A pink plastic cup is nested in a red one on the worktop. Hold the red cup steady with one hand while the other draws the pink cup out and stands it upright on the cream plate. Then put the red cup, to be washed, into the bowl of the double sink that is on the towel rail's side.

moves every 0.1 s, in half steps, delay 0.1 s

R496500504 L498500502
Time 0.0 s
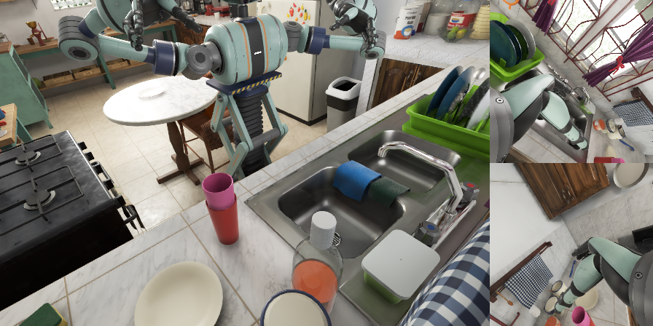C536 R462516386551544426421488439096t515488623i521606624m504606625r487607622e380526452 L576542453450532420415466540096t515512623i521394624m504394625r487393622e628571536

R494504500500498500500 L492500497500502498500
R492514497500494500500 L485504489500504496500
R487530491502490500500 L472510474500508494500
R481544485504488500500 L461518459501512492500
R479548484504488502500e520628418 L460518457501512492500
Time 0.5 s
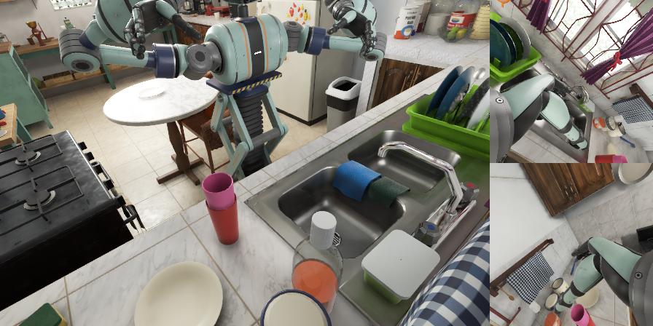C536 R462519385554544428424488436096t515488623i521606624m504606625r487607622e378533449 L574543450448534421415468542096t515512623i521394624m504394625r487393622e627572533

R487540487502490502500 L467514466500510494500
R497530490500490500500 L474512476500508494500
R498526494500490502500 L478510482500508494500
R494528496502490502500 L476508482500508494500
R488528495502492500500 L474510480500508496500
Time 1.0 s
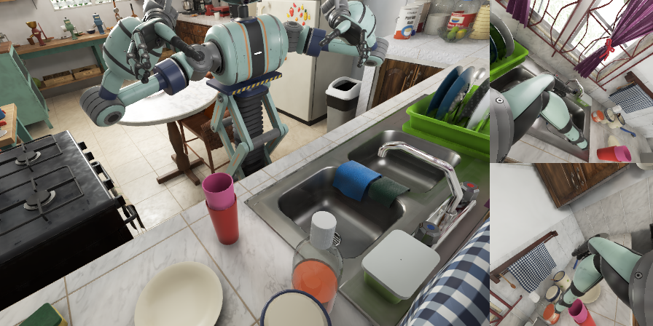C536 R461529380561547436432489428096t515488623i521606624m504606625r487607622e389567429 L566548440443538427418474551096t515512623i521394624m504394625r487393622e624574523

R487546483502486500500 L461518461499512492500
R488572471504476502500 L445528438501518488500
R487590463506472502500 L432536423501522484500e465516441
R483592463506472502500 L429536419501524484500
R483590467504472502500 L428536423501524484500
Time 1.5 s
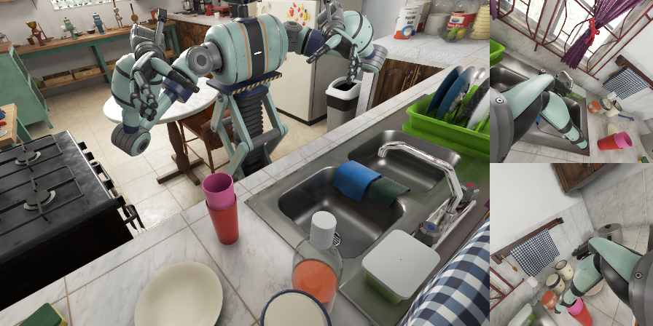C536 R459547374571550450447491416096t515488623i521606624m504606625r487607622e399596430 L553556425437545437424482562096t515512623i521394624m504394625r487393622e618577512

R484588469504472502500 L428536427501524484500
R485590467506470502500 L430536425501524482500
R487590465506470502500 L432536423499522484500e452500446
R487592463504472502500 L430536421499522484500
R487592463504472502500 L430536421501524484500
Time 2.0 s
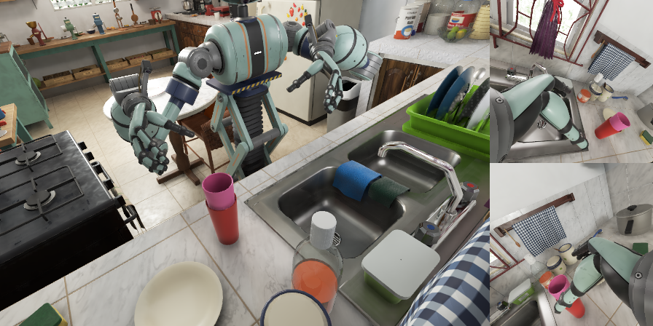C536 R456571365580553473472495404096t515488623i521606624m504606625r487607622e405617443 L534566404432555452438491578096t515512623i521394624m504394625r487393622e606578496

R487586467506472502500 L430534423501524484500
R488582469506474502500 L432534427501522484500
R488570473504478502500 L439530435499518486500e440488457
R490558479502480502500 L450524446499516488500e447486464
R495542484502486502500 L463518461499512492500e460478471
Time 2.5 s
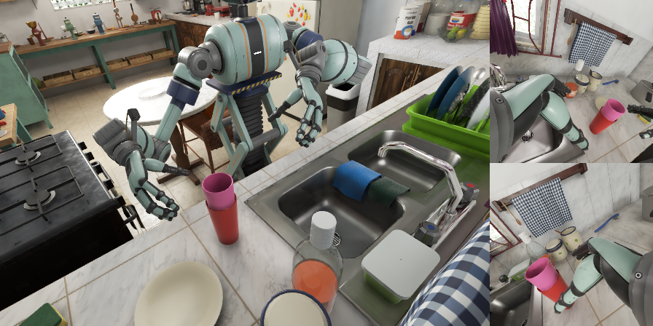C536 R453592357583555494493499400096t515488623i521606624m504606625r487607622e407621448 L519575387432565465453498588096t515512623i521394624m504394625r487393622e590575482

R497530490502490502500 L474512474500508494500e474476482
R498516496 L487504487e487476489
R498504502500498500500 L494500496500502500500e492492495
hold
L498498504500500500500
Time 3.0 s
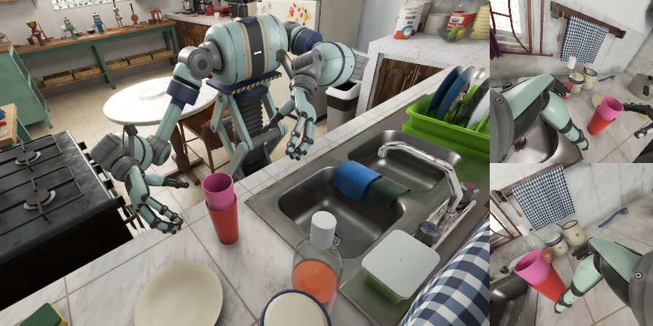C536 R452599354583556501502500400096t515488623i521606624m504606625r487607622e407621447 L513579379433568470459500591096t515512623i521394624m504394625r487393622e585569478

hold
hold
hold
R496498504 L497498508
hold
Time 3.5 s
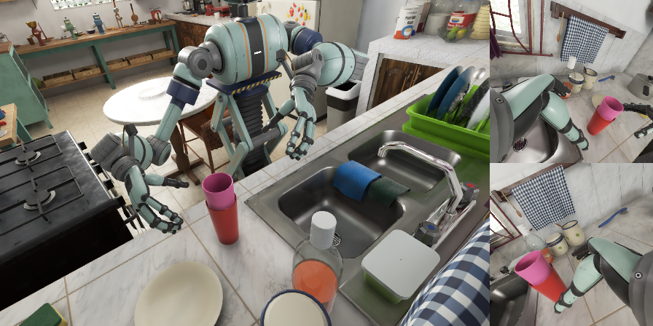C536 R452599354583556501501500400096t515488623i521606624m504606625r487607622e407621447 L513579379433568470459500591096t515512623i521394624m504394625r487393622e585569478

hold
hold
R506508502t500502501i500498501m500498500r500498500
R514520501t500505501i500495501m500494500r500495500
R526536502t500508501i500492501m500491500r500491500
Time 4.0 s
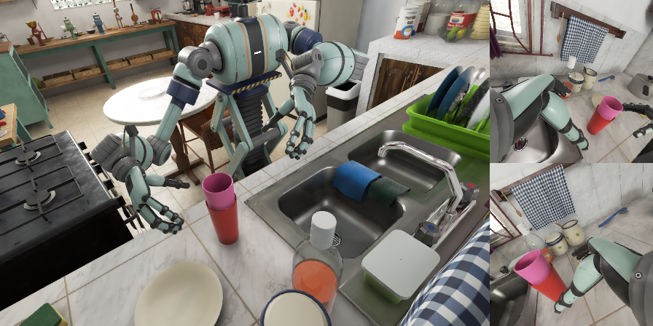C536 R453600354583556501502500400096t515489623i521605625m504605625r487605622e407621448 L513579380433568470459500591096t515512623i521394624m504394625r487393622e585569479

R536548501t500507501i500490501m500490500r500490500
R550558502t500506500i500495500m500495500r500495500
R560562501498500500500t500505500i500496500m500495500r500495500
R562554503t500504500i500497500m500496500r500496500
R554538504i500499500m500498500r500495500
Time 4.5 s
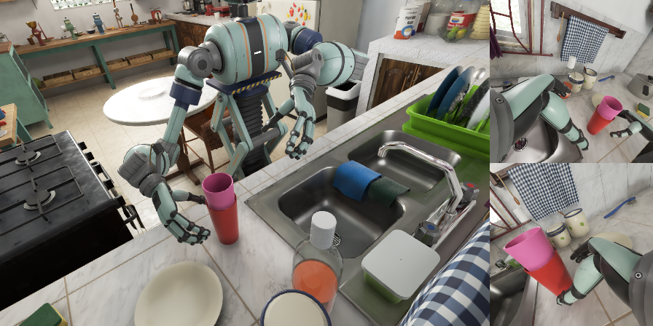C536 R466615354583556501502500400079t515500624i521594626m504594625r488595622e413627451 L513579380433568470459500591096t515512623i521394624m504394625r487393622e585569479

R540524503t500507501i500496500m500498500r500494500
R528518504t500503500i500498500m500497500r500498500 L496498504
R512510503t500504500i500496500m500495500r500496500
Ri500496500m500495500r500495500
R498498502t500503500m500495500
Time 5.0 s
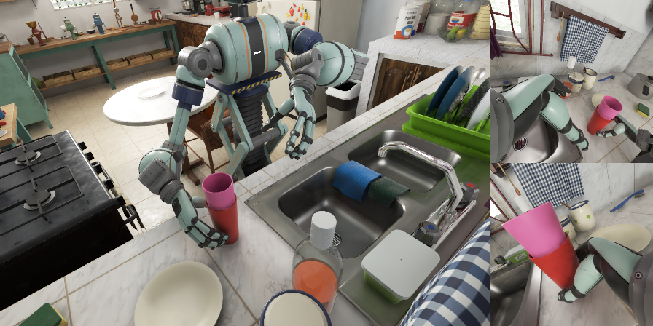C536 R474620354583556501502499400069t515505625i521589626m504589625r488588622e418631453 L513579380433568470459500591096t515512623i521394624m504394625r487393622e585569478

Rt500503500i500496500m500495500r500495500
Rt500503500i500496500m500495500r500495500
Rt500503500i500496500m500495500r500495500
Rt500503500i500496500m500495500r500495500
Rt500503500i500496500m500495500r500495500
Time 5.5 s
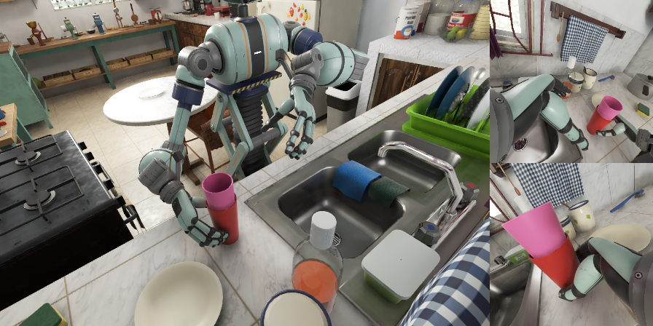C536 R474620354583556501502500400059t515508625i521584626m504582625r488581622e418631453 L513579380433568470459500591096t515512623i521394624m504394625r487393622e585569478

Rt500499500i500495500m500499500r500495500
Ri500499500m500501500r500495500
Rt500506500i500498500m500499500r500499500
Rt500513499i500496499m500496499
Rt501517499i500493499m500495499
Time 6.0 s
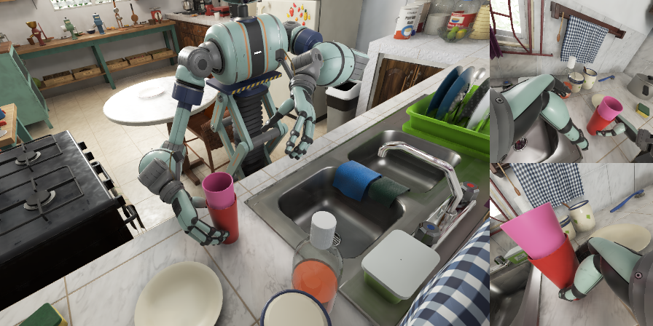C536 R474620354583556501502500400056t515509625i521581626m504580625r488575622e418631453 L512579380433568470459500591096t515512623i521394624m504394625r487393622e585569478

R498496502t501514499
R498486502t501515498i500491499m500493499r500497500
R502472506500498500500
R509460511500492500500i500490499
R520460521500484500500i500491499
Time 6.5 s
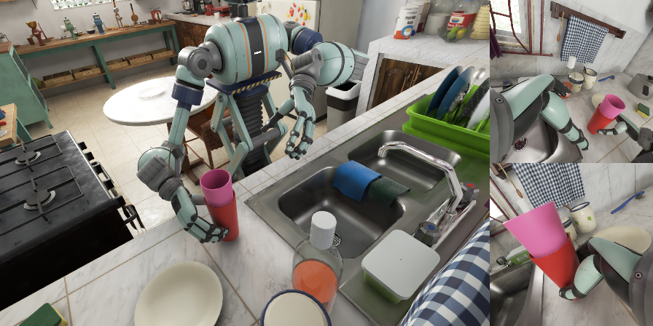C536 R475617355583556502503500400054t515511624i521580625m504579625r488574622e418630452 L512579380433568470459500591096t515512623i521394624m504394625r487393622e585569478

R533472532500476500500
R543488541500470498500
R547494542500468498500
R545496541500470500500
R539498535500474500500
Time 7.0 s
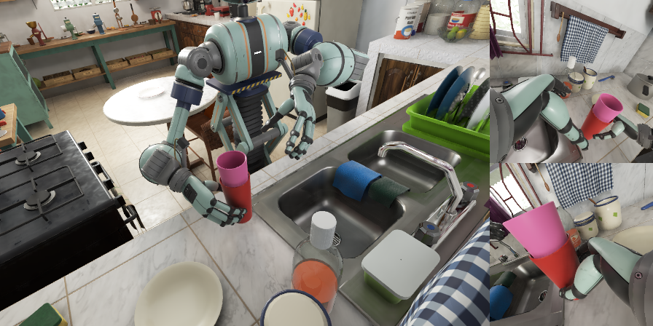C536 R485612364580556522526500404054t515510624i521580625m504579625r488574622e418628448 L512579380433568470459500591096t515512623i521394624m504394625r487393622e585569478

R530498530500478500500
R522498522500484498500
R513498515500490498500
R507500509
R500498504500498500500
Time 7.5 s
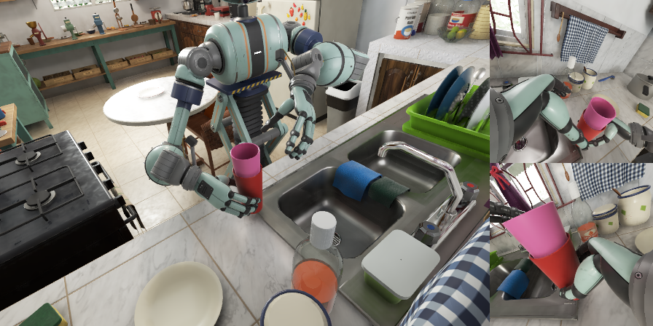C536 R492613370576556534541500409054t515510624i521580625m504579625r488574622e419627445 L513579380433568470459500591096t515512623i521394624m504394625r487393622e585569478

hold
hold
L490506501e492498495
L482516495t500499501i500501501m500502500r500502500e487494493
L471528490t500495501i500505501m500505500r500505500e479488488
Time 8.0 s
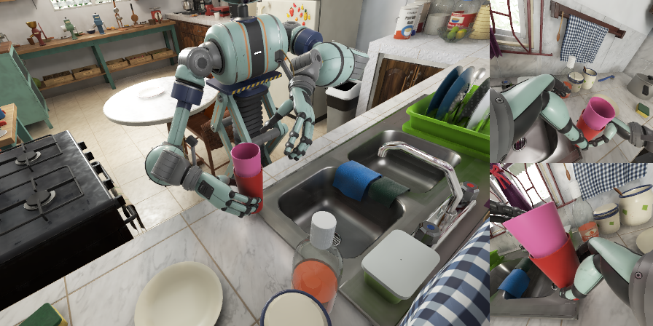C536 R492613370575556534541500409054t515510624i521580625m504579625r488574622e419627445 L511580379433568470459500591096t515512623i521394624m504394625r487393622e585569478

L463536487t500492501i500507501m500508500r500508500e473480484
L453550484t500492501i500507501m500510500e462482481
L446554482t500493500i500505500m500505500r500505500e450486476
L448550482t500499500i500501500m500500501r500505500e446504478
L457540485t500494501i500503500m500501500r500507500
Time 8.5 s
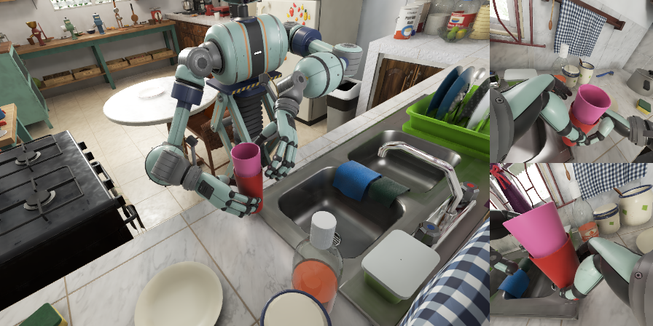C536 R492613370575556534541500409054t515510624i521580625m504579625r488574622e419627445 L500592374433568470459500591083t515501624i521404626m504404625r488402622e578564474

L467532493t500498500i500501500r500501500
L478520498t500495500i500505500m500504500r500502500
L488510501i500504500m500505500r500504500
Lt500496500i500504500m500505500
Lt500496500i500504500m500505500r500505500
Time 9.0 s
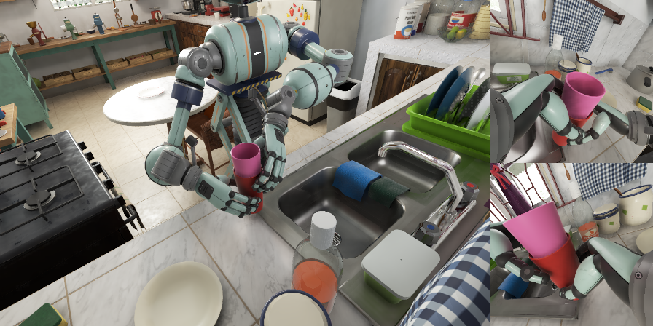C536 R492613370575556534541500409054t515510624i521580625m504579625r488574622e419627445 L494598371433568470459500591074t515497625i521408626m504408626r488409622e570567472

Lt500496500i500504500m500505500r500505500
Lt500496500i500504500m500505500r500505500
Lt500496500i500505500m500505500r500505500
Lt500496500i500505500m500505500r500505500
Rt500510500i500495500m500497500 Lt500501500i500499500m500501500
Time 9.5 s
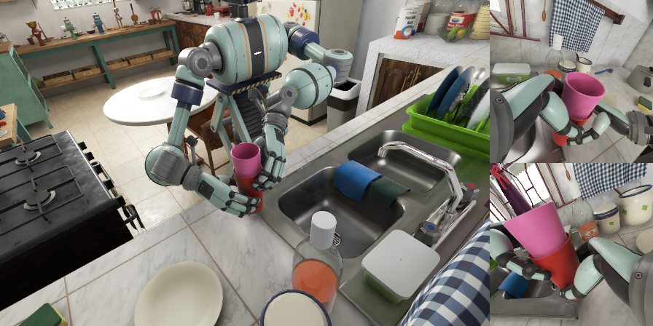C536 R492613370575556534541500409054t515510624i521580625m504579625r488574622e419627445 L494598371433568470459500591063t515492625i521414625m504414626r488416622e570567472

Rt500502500i500499500m500499500r500499500 Lt500495500i500502500m500501500
Rt500499500i500501500m500501500r500501500 Lt500488499i500505500m500502499
Lt501484499i500508500m500504499
Ri500501500m500501500r500502500
Rt500499500i500501500m500501500r500502500 Lt501485499i500510499m500507499r500502500
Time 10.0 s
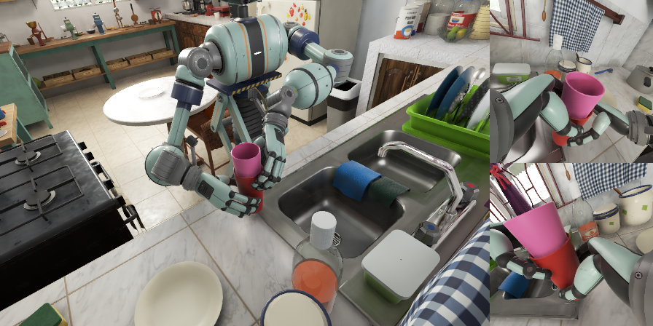C536 R492612370575556534541500409057t515508624i521581625m504580626r487575622e419627445 L494598371433568470459500591061t515490624i521414625m504414625r488419622e570567472

Rt500496500i500504500m500504500r500505500
Rt500496500i500505500m500506500r500507500
Rt500498500i500504500r500509500 Li500509500
Rt500501500r500508500
R494496502t499500500i500502500m500503500r500507500
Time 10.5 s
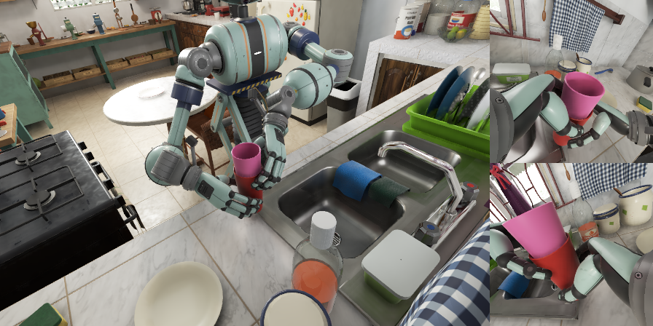C536 R492612370575556534541500409066t515505624i521586625m504586626r487582622e419627445 L494598371433568470459500591061t515491624i521415625m504415625r488420622e570567472

R486492497498500502500t500496500i500505500m500506500r500508500
R473486492t500492500i500509500m500509500r500509500
R459476485496502504500t500490500i500511500m500510500r500510500
R452464482493502511500
R457446485489502519500
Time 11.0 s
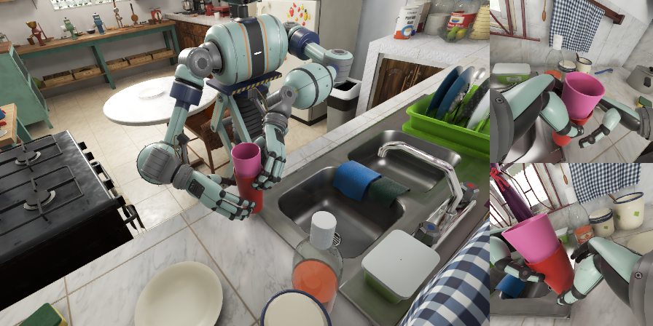C536 R485609367574559532541499409085t515497624i521597625m504597626r487597622e417625443 L494598371433568470459500591061t515491624i521415625m504415625r488420622e570567472

R469432492484502525500e486448449
R488426501482504529500
R502426506480504530500
R509428509480504530500
R513436513482504529500
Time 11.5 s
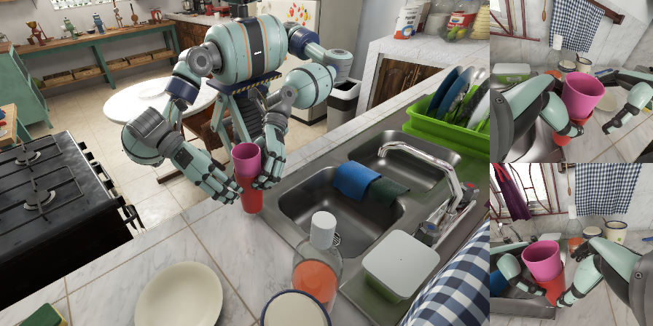C536 R481592365558579520539495408089t515495624i521599625m504598626r487599622e410612433 L494598371433568470459500591061t515491624i521415625m504415625r488420622e570567472

R521446516484504527500
R532462520486502523500t500503500i500497500m500498500r500499499
R542480525487502519500t500505500i500495500m500496500r500496499
R544492525489502515500t500505500i500495500r500496500
R536498521491502511500t500505500i500495500m500496500r500494500
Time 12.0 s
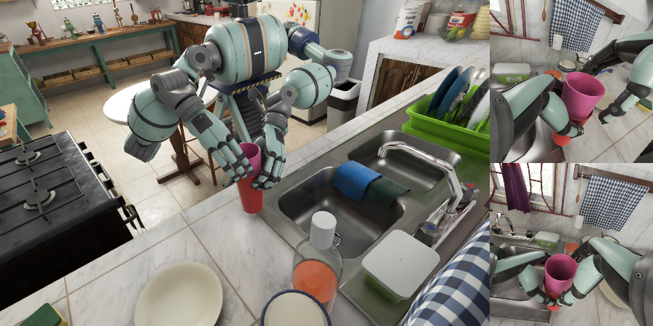C536 R488583369538592507537491408082t515498624i521595625m504596626r487596621e410599424 L494598371433568470459500591061t515491624i521415625m504415625r488420622e570567472

R523500516494500506500t500505500i500495500m500496500r500494500
Rt500505500i500495500m500496500r500495500
R500500504t500505500i500495500m500495500r500495500
Rt500505500i500495500m500495500r500495500
R498500502500500500500t500505500i500495500m500495500r500495500
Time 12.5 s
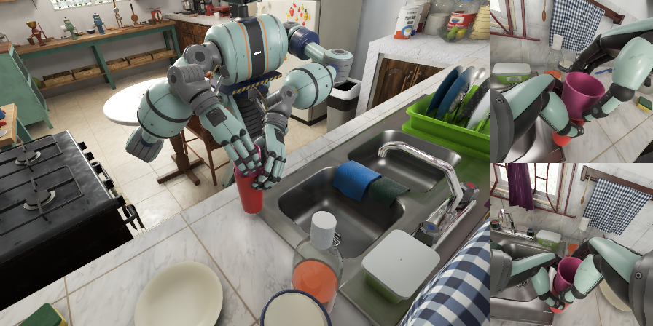C536 R493583371534594504538490408068t515505624i521588625m504590626r487588621e412597421 L494598371433568470459500591061t515491624i521415625m504415625r488420622e570567472

Rt500505500i500495500m500495500r500495500
R498498504t500504500i500495500m500495500r500495500
Rt500499500i500495500m500495500r500495500
Rt500501500i500499500m500500499r500496500
Rt500508500i500498500m500499499
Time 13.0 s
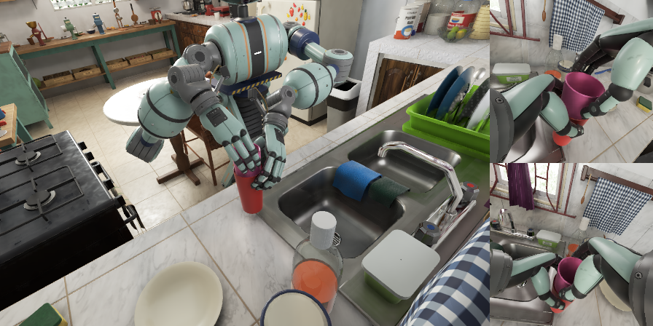C536 R493583371534594503538490408060t515508624i521582625m504584626r488581621e413597421 L494598371433568470459500591061t515491624i521415625m504415625r488420622e570567472

Rt501514499i500495499m500498499
Rt501516499i500493500m500496500
R496492502i500492500
R496480502t500515499i500490500m500494500r500497500
R498462502r500498500
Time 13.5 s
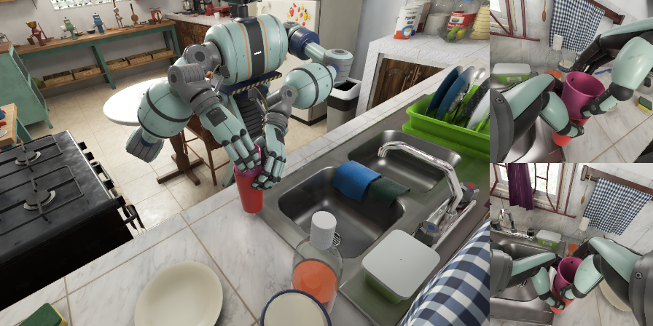C536 R493583371534594504538490408057t515511624i521582626m504584625r487579621e413597421 L494598371433568470459500591061t516491624i521415625m504415625r488420622e570567472

R498446504i499491499r500498500
R498432504
R498418502e533444461 Lt499485499m500505500r500502500
R494410496500502500500e525430464
R485410487500506500500e520424468
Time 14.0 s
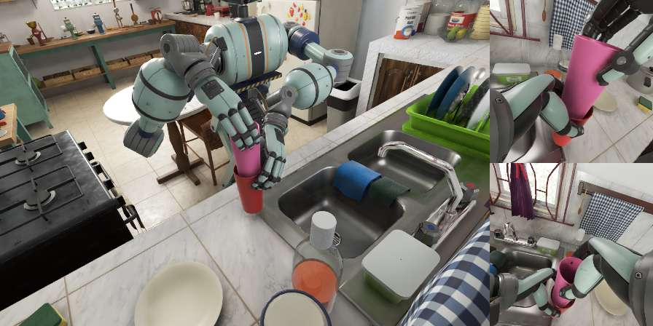C536 R493566371534594504537490408057t515510625i521581625m504583626r487578622e417588415 L494598371433568470459500591061t515491624i521415625m504415625r488420622e570567472

R471430466500512498500e505436482
R451464440500522498500
R435488419498528500500
R433500413498530500500
R433500411500530500500
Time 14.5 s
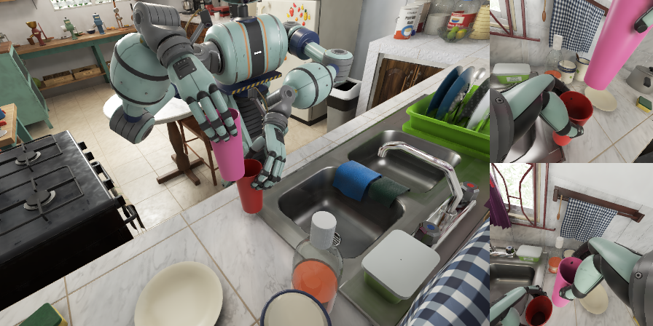C536 R482554356534594498521490403057t515510625i521581625m504583626r487578622e414573412 L494598371433568470459500591061t515491624i521415625m504415626r487420622e570567472

R435500413500530500500
R435506415498532500500
R435514417498532500500
R437528417498530500500
R442542422498528500500
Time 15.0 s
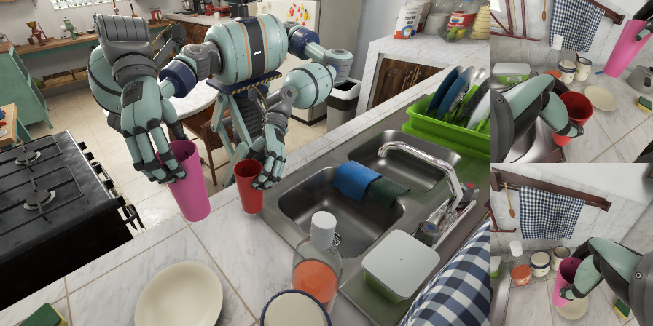C536 R467555334533594490496491401057t515510625i521581625m504583626r487578622e414570411 L494598371433568470459500591061t515491624i521415625m504415626r487420622e570567472

R448562430498524500500
R455578441498522500500
R464590457498518500500
R474598472498512500500
R483596485500506500500
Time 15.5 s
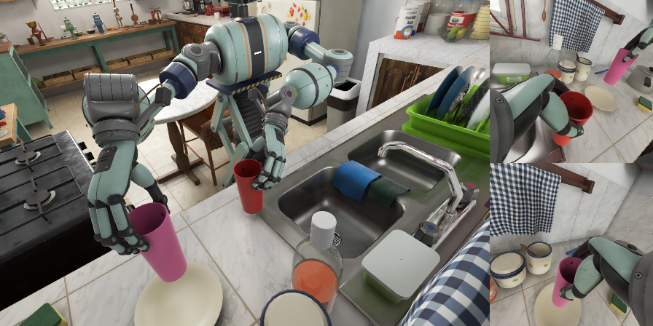C536 R453575315529594483474490404057t515510625i521581625m504583626r487578622e414575412 L494598371433568470459500591061t515491624i521415625m504415626r487420622e570567472

R490584495500504500500
R494564500 Lt501485499i499509500
R498544504
R498526506
R496512506
